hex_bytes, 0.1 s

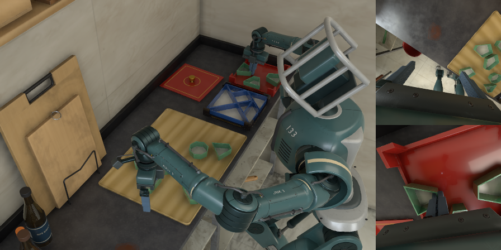R 307 1271 1818, -8 100 5, 87 9 -49, 2. L -112 1030 864, 0 100 0, 12 0 99, 110. Base. Camera 1301, 0 66 75, 100 0 0

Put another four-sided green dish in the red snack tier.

800800800800800800E16800800800800800800000800800800
